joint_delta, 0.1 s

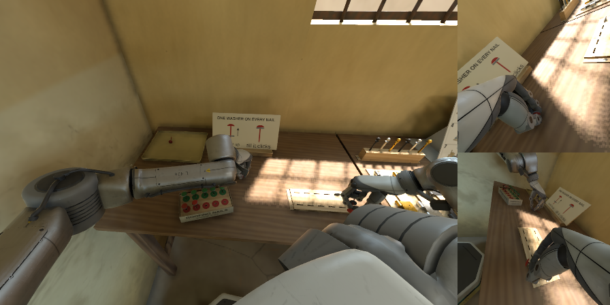R joints -51 30 64 135 100 -89 -26, 130 -532 882, -6 23 -97, 97 25 0, 0, tips 19 45 122, 20 57 123, 7 49 69, -11 46 62. L joints 81 -1 -86 88 50 -51 46, 457 -347 850, 0 0 -100, -32 95 0, 2, tips 16 -38 134, 25 -55 136, 7 -57 134, -11 -46 61. Torso joints 684. Base. Head -34 43. Camera 121 -51 1388, 60 -41 -68, -57 -82 0

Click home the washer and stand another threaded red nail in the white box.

Rt500505498i500498499m500500500r500500500 L509506509511509491500498t499484495i498510496m500505498r500501500 B500500500
